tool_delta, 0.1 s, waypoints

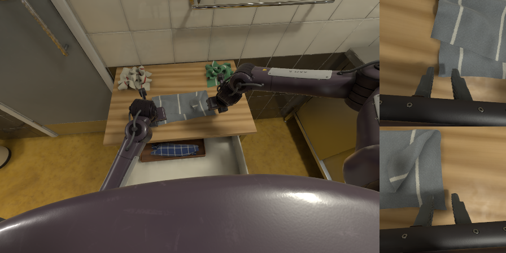R 120 617 438, -10 92 37, 97 0 26, 29. L -154 618 368, -2 93 37, 98 -6 19, 29. Base. Camera 786, 0 88 47, 100 0 0

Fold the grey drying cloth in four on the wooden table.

R497499503500500500500 L497499503500500500500 B500500500
